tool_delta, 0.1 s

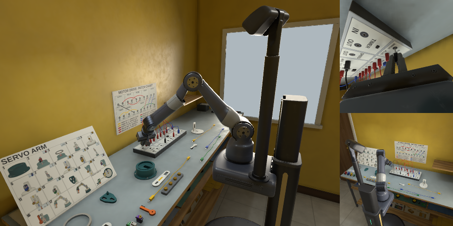R -189 531 1165, -30 79 53, -87 0 -49, 11. Base. Camera 606, -1 27 96, 100 3 0

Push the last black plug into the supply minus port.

R500500504500500500489 B500500500
